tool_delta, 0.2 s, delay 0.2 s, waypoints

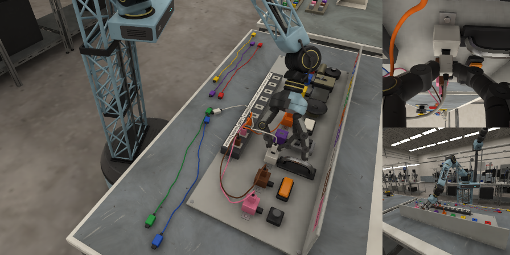R 276 687 641, -24 81 -53, 89 -3 -46, 12, tips 0 -19 174, 30 96 176, 0 16 176, -30 95 176. Base. Camera 773, 0 69 72, 100 0 0

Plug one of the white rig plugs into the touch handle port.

R504500506500500500488t500535481i500500500m500450465r500501500
